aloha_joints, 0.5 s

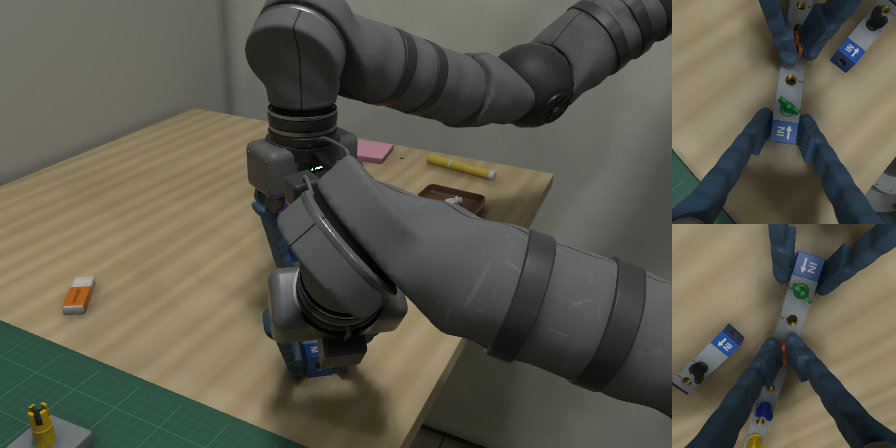R joints 51 -4 -29 63 145 143 36, 628 -56 846, 0 0 -100, 89 46 0, 4. L joints 45 13 -35 68 95 -101 -28, 624 24 820, 2 -58 -81, -100 -4 0, 24. Camera 686 507 1207, -14 -88 -46, -99 15 1
[0.792, 0.219, -0.613, 1.190, 1.660, -1.757, -0.495, 0.19, 0.891, -0.064, -0.504, 1.104, 2.534, 2.489, 0.624, 0.03]

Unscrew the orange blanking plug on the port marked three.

[0.792, 0.219, -0.612, 1.190, 1.663, -1.758, -0.500, 0.00, 0.901, -0.042, -0.544, 1.110, 2.597, 2.469, -0.616, 0.00]
